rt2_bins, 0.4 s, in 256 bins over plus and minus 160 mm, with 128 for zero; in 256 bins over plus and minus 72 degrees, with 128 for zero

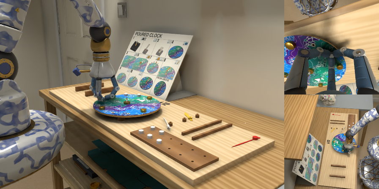R 420 109 45, 0 0 -100, 70 71 0, 8, tips 0 -12 132, 11 6 132, -11 6 132. Base. Camera -52 -783 355, 57 78 -28, 81 -59 -1

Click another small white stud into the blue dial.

0 128 128 130 128 128 128 232 128 120 133 139 134 136 118 134 135 128 128 128
